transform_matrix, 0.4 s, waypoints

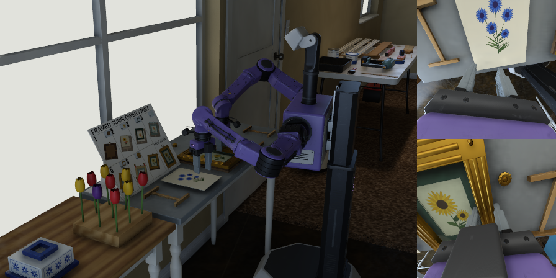R 442 4 31, 0 0 -100, -15 -99 0, 34. L 391 404 91, 0 0 -100, -51 -86 0, 45. Base. Camera -247 2170 881, 31 -89 -34, -94 -33 0
right matrix: 0.989 -0.149 -0.002 0.442 -0.149 -0.989 -0.002 0.004 -0.002 0.002 -1.000 0.031; gripper: 0.034
left matrix: 0.861 -0.509 0.000 0.391 -0.509 -0.861 0.001 0.404 -0.001 -0.001 -1.000 0.091; gripper: 0.045
base: 0.000 0.000 0.000

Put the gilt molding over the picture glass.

right matrix: 0.989 -0.149 -0.005 0.432 -0.149 -0.989 0.002 0.002 -0.005 -0.002 -1.000 0.030; gripper: 0.000
left matrix: 0.861 -0.509 0.000 0.391 -0.509 -0.861 0.002 0.404 -0.001 -0.001 -1.000 0.091
